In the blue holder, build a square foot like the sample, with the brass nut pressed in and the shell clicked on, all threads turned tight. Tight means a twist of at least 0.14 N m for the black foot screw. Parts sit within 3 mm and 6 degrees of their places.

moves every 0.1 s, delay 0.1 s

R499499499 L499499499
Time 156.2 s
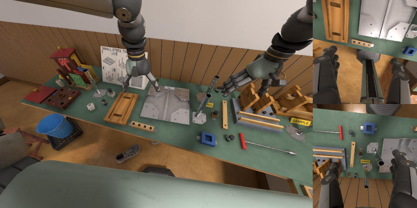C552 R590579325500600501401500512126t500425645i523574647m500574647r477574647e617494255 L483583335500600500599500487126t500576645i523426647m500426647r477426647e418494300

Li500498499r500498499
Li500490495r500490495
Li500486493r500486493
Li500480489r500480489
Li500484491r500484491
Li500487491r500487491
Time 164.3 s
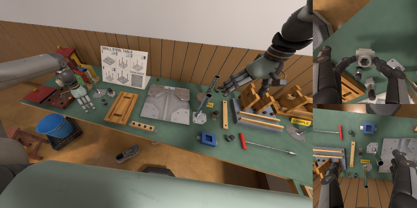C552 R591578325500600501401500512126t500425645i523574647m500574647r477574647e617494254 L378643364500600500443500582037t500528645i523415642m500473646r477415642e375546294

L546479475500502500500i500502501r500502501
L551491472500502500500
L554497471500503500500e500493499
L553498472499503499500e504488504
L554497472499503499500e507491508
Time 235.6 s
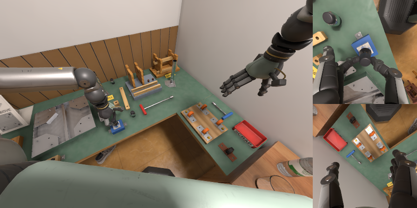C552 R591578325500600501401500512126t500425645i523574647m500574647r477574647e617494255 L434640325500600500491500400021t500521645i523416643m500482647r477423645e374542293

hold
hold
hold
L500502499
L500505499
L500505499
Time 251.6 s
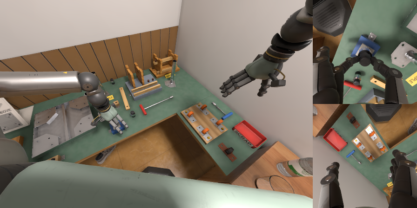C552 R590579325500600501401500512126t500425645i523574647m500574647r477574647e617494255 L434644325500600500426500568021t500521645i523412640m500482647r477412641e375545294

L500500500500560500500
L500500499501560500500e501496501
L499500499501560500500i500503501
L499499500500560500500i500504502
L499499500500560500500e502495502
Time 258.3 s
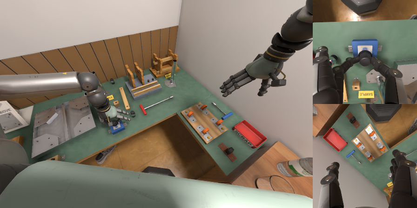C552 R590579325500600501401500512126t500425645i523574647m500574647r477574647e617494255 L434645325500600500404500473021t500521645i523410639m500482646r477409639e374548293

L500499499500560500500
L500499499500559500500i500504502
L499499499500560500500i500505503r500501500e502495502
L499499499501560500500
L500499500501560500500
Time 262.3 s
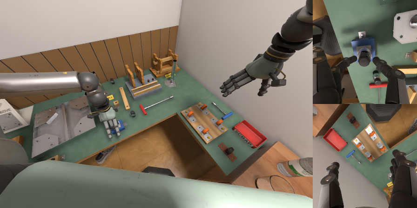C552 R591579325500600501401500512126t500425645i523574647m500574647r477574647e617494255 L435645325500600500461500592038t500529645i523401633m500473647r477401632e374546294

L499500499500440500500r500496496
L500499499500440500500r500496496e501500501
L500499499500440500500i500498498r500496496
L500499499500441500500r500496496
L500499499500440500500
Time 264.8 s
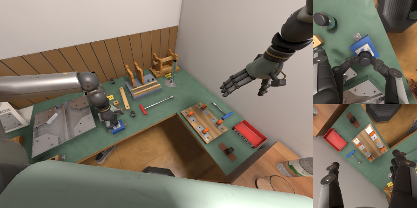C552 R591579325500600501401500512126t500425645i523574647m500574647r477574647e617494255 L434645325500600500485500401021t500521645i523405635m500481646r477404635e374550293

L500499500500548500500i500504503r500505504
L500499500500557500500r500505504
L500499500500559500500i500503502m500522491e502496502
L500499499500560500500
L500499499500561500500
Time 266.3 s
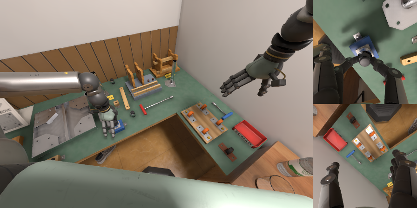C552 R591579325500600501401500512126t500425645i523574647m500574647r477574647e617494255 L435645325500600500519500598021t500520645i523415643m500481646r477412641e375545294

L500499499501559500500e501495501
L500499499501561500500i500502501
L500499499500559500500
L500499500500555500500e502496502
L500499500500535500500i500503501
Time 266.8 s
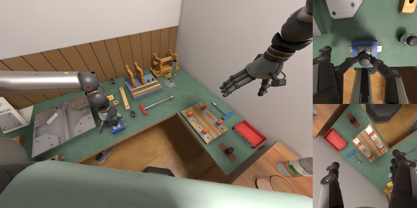C552 R591578325500600501401500512126t500425645i523574647m500574647r477574647e617494255 L435645324500600500596500528021t500520645i523416643m500481646r477412641e375544295

L500499499500514500500
hold
Li500503501
Lt500489496m500518493r500499499
L500500499t500496499i500501500m500506498r500499500
Lt500501500i500498499m500499500
Li500498499r500499499
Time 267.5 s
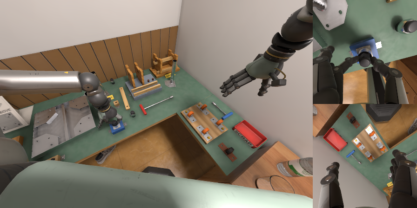C552 R590578325500600501401500512126t500425645i523574647m500574647r477574647e617494255 L435645325500600500600500508024t500521645i523421644m500479647r477413642e375543295

L500497498t500501500
L500488498m500500499r500501501
L500477499t500502500m500498500r500502502
L500467499t500507500i500492496m500494500r500495497
L500462499t500508500i500486492m500493500r500491494
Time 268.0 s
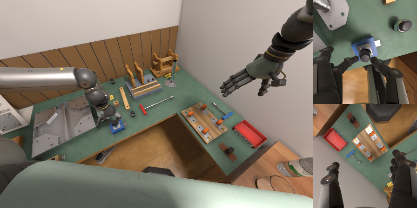C552 R591578325500600501401500512126t500425645i523574647m500574647r477574647e617494255 L435638324500600500600500507028t500524645i523419643m500477647r477414642e375541293

L500461500t500506500i500484490r500489492e499481494
L500464500i500487491r500493495e502476495
L500467500i500491493e503474495
L500473499i500494495r500496496e503477495
L500484499r500495496e504486498
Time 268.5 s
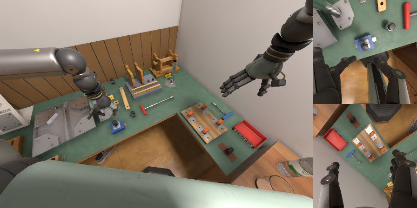C552 R591579325500600501401500512126t500425645i523574647m500574647r477574647e617494255 L434621325500600500600500507041t500530645i523401632m500471646r477404635e374531289

Lr500494495
hold
hold
hold
hold
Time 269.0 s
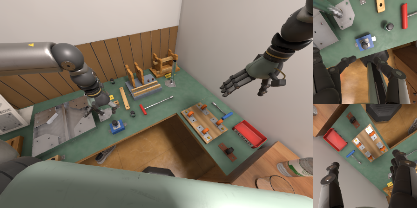C552 R591579325500600501401500512126t500425645i523574647m500574647r477574647e617494255 L434617325500600500600500507042t500530645i523398630m500471646r477397629e374527288

hold
hold
L500499499
hold
hold
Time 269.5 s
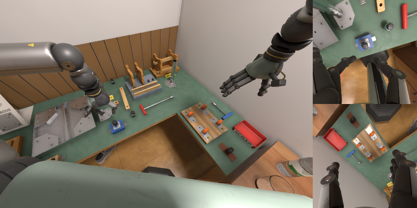C552 R591579325500600501401500512126t500425645i523574647m500574647r477574647e617494255 L434617325500600500600500507042t500530645i523398630m500471646r477397629e374527288

hold
hold
hold
hold
hold
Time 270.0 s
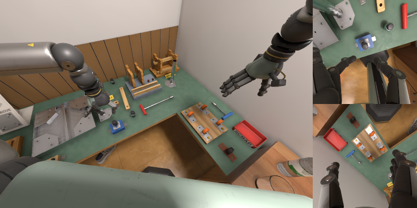C552 R591579325500600501401500512126t500425645i523574647m500574647r477574647e617494255 L434617325500600500600500507042t500530645i523398630m500471646r477397629e374527288

done
